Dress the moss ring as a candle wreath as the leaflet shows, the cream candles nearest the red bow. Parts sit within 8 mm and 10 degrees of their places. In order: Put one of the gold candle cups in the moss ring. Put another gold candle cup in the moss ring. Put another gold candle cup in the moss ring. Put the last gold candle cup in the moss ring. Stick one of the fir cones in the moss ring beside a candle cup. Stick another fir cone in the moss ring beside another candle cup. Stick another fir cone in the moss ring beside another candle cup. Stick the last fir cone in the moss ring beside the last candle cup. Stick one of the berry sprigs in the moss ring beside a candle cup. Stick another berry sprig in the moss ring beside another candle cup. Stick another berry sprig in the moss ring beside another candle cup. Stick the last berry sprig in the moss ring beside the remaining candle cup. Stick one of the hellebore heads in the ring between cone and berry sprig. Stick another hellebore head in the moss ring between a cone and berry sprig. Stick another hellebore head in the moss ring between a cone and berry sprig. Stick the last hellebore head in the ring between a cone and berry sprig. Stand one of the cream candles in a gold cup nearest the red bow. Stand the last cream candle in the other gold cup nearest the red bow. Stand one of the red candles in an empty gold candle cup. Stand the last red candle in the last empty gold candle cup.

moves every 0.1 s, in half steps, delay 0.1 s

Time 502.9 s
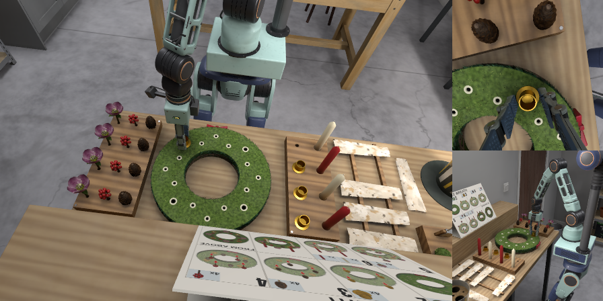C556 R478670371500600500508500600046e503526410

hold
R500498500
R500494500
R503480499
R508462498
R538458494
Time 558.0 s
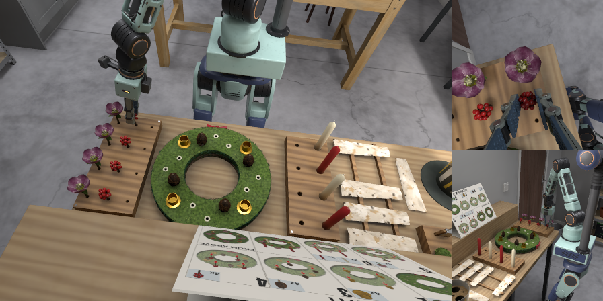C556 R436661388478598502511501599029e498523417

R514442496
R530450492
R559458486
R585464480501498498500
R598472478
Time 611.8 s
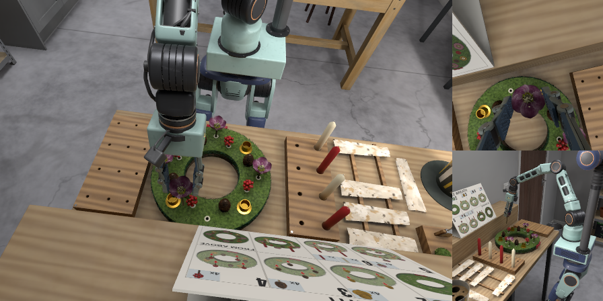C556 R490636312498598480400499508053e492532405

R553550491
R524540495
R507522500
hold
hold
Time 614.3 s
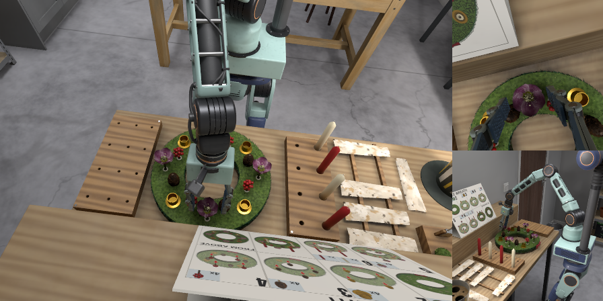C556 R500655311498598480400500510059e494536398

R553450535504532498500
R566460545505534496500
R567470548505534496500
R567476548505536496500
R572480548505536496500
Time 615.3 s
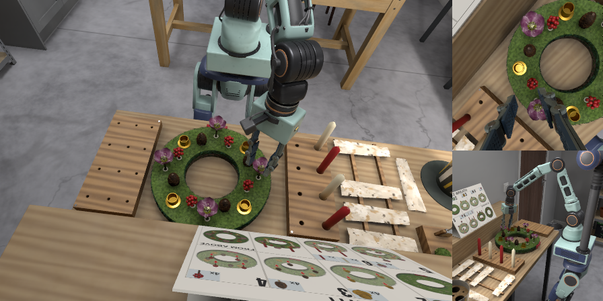C556 R535639335494599488426504567040e518521414

R574490552503536495500
R572490551503536495500
R574492552505536496500e517494514
R575492550505536496500
R572494548505536496500
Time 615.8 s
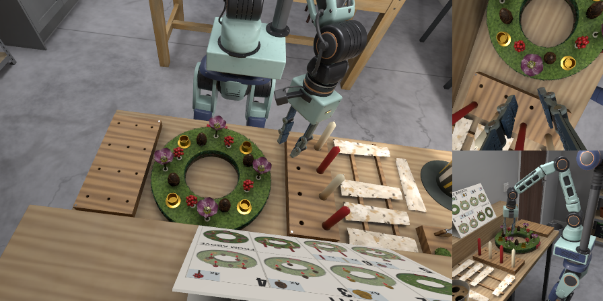C556 R555636349494600492453504588040e525519419

R575494550504536493500
R576496553504536493500
R574496552505536496500
R575498550505536496500
R573500549503534495500
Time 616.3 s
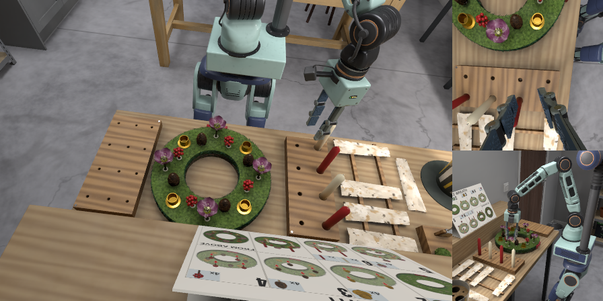C556 R576635363497600497486503599040e531518422

R569502549503534495500
R554504538505528496500
R537508524504518498500
R518506513501508498500
hold
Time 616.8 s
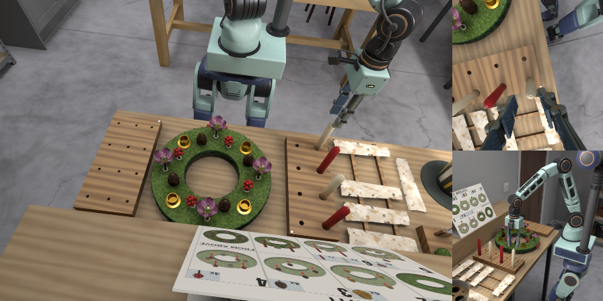C556 R590636373499600500511500599040e536519422

hold
hold
hold
hold
R500518500
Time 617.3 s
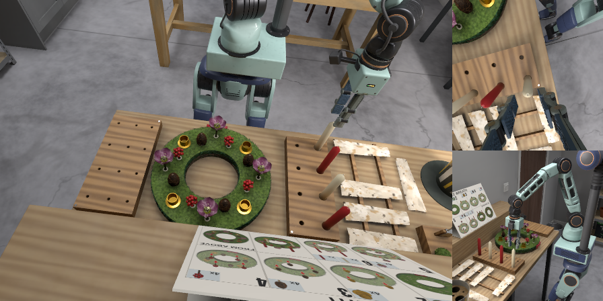C556 R591636373500600500511500599040e536519422

R498538499
R498552499
R498552499
R499546502
R502536501500500500476
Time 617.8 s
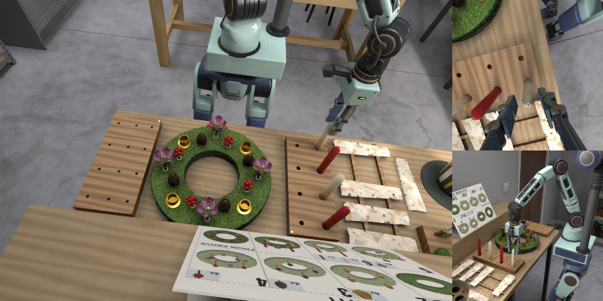C556 R590649373499600500511500599040e539522416

R500518500
R500508500
hold
R500500500
hold
R500500500500502500493
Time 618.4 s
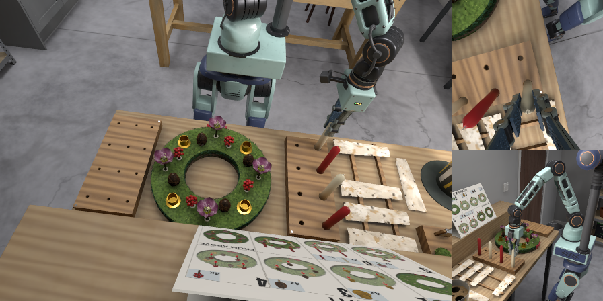C556 R590651373499600500511500599021e540523415

R500500500500502500504
R500500500500500500500
R500496500
R500476500
R500452500
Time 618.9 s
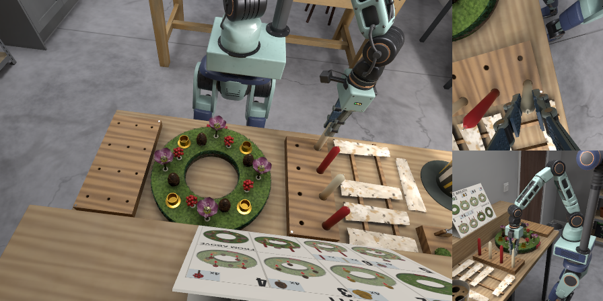C556 R590650373499600500511500599021e539522416

R500438500
R498436496
R486446488
R471456479
R439466474
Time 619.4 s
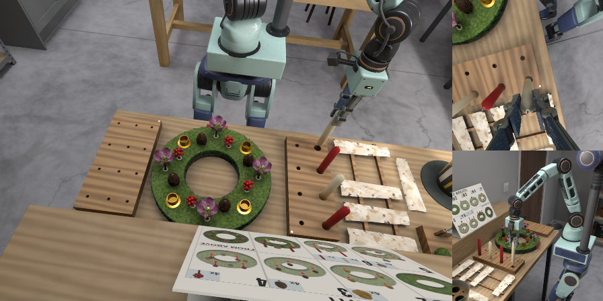C556 R588635372500600500511500599021e534518424

R411470474500498500500
R394474480
R392478484
R391482488
R390482490
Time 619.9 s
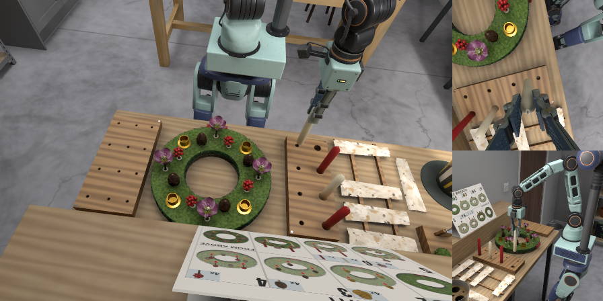C556 R563628366501600500510500599021e526514434

R389484492499498502500
R390486494
R392488495
R391490497
R386490497501498503500
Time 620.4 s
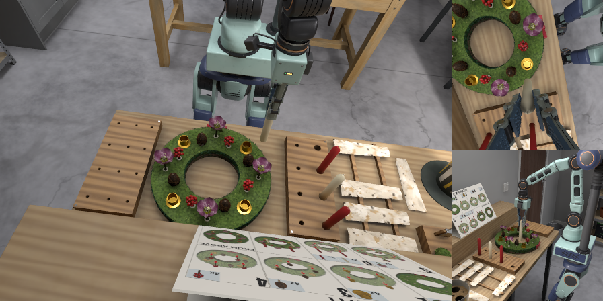C556 R533624365501600499509501600021e522513442

R387492500
R391496502
R391498502
R390502506
R391508509502498501500
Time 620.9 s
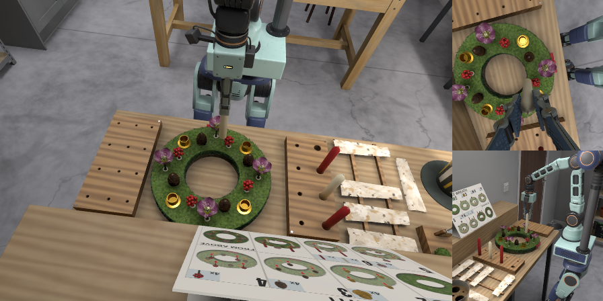C556 R502622365501600499508500600021e518513441

R397518515
R407528521
R436532523
R467530520
R491518511
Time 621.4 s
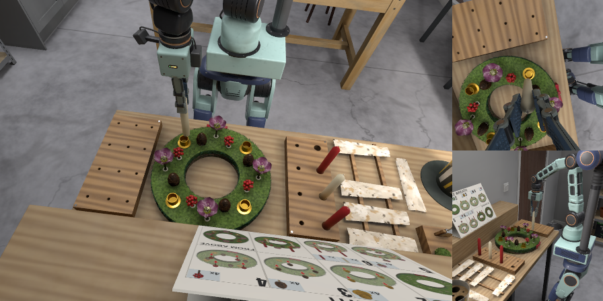C556 R479629370501600500507500600021e514514436

R500506504
R500500500
hold
R500502500
R500516500
R500530500
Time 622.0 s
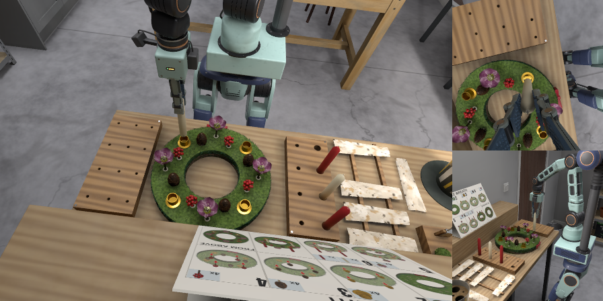C556 R479631371500600500507500600021e513514435

R500530500
R500522500
R502520501
R500520500
R500522500
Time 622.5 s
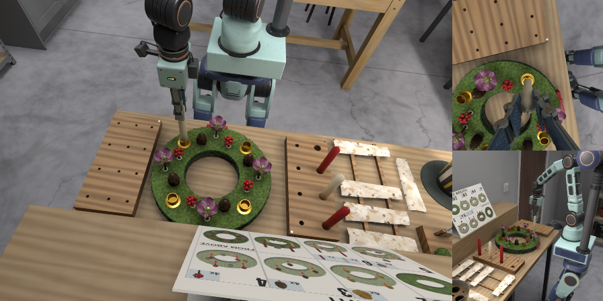C556 R479638371500600500508500600021e512516431

R500524500
R500516500
R500504500
hold
hold
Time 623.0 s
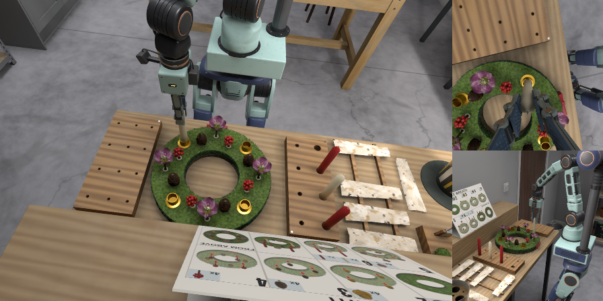C556 R479642371500600500508500600021e511516430

R500502500500500500519
hold
R500500500
hold
hold
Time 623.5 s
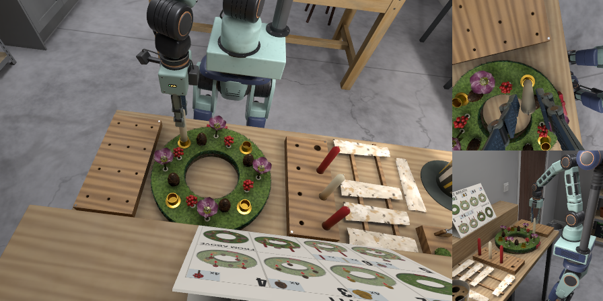C556 R479642371500600500508500600040e511516430

hold
hold
R500496500
R500484500
R500464500
R502446501
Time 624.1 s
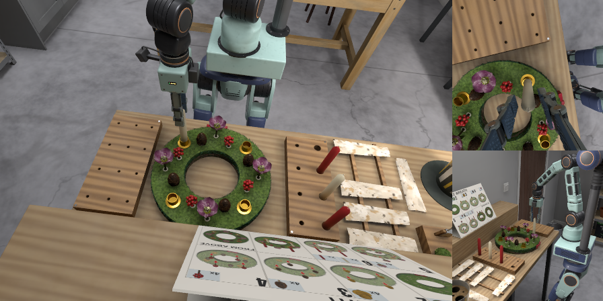C556 R479638371500600500508500600040e512515432

R503436499
R522440490
R555452476
R581468468
R594484464
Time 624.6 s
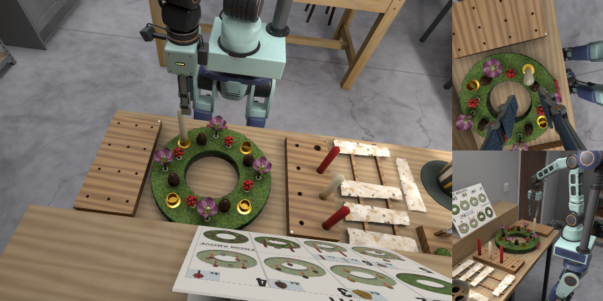C556 R489624367500600500508500600040e516514439

R598494462500502500500
R598500462
R598504462
R598506462
R595508463
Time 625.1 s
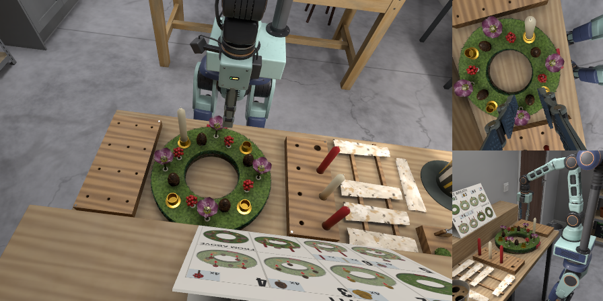C556 R516623356499600500509500600040e520514434

R598508462
R598510462499502497500e506512457
R595512463
R595514463
R600516463498500499500
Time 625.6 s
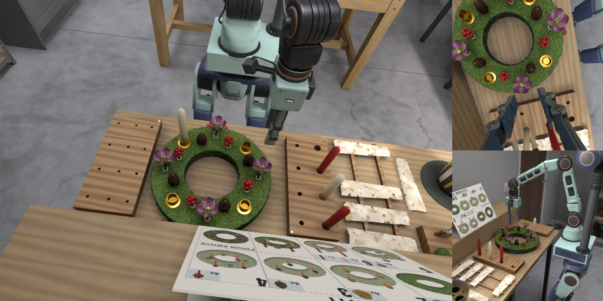C556 R542626346499600501509499600040e523518421

R597516464
R595516463
R596518461
R595520463498502499500
R594522464
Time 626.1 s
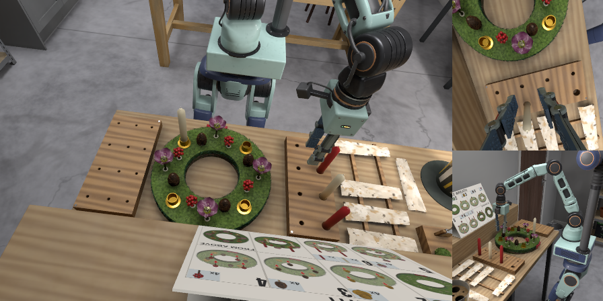C556 R569631336499600501510499599040e533526406

R589522466
R575520469
R550518481
R529514489
R510506494
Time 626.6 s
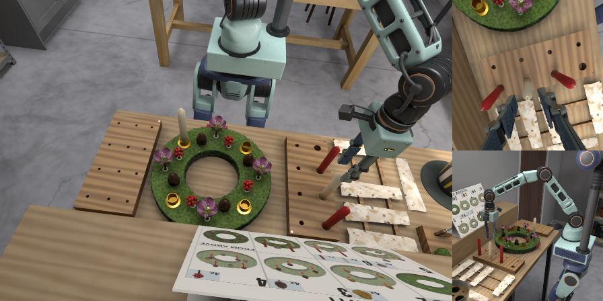C556 R586636329499600500510500599040e542535397

hold
hold
hold
R497518501e492504493
R497538501
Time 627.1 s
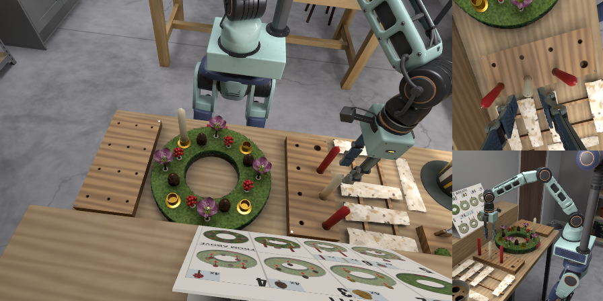C556 R586638329499600500510500599040e541535396

R497550501
R499554502500502500500
R500544500
R500534500500500500476
R500520500
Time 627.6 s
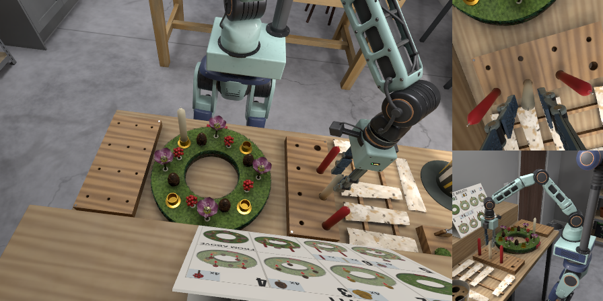C556 R586650329499600500511500599039e543539392

R500508500
hold
hold
hold
R500500500500500500493
R500500500500500500504
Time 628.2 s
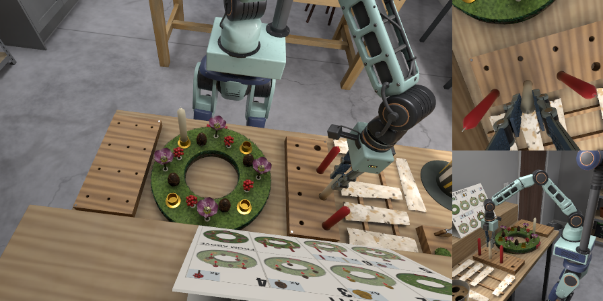C556 R586651329499600500511500599021e543539392

hold
hold
R500478500
R500452500
R497430501
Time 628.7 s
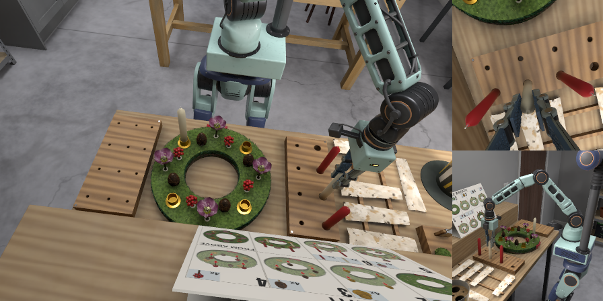C556 R586646329499600500511500599021e542538394

R492424507
R470424520
R445432535500498500500
R427450550
R419466557
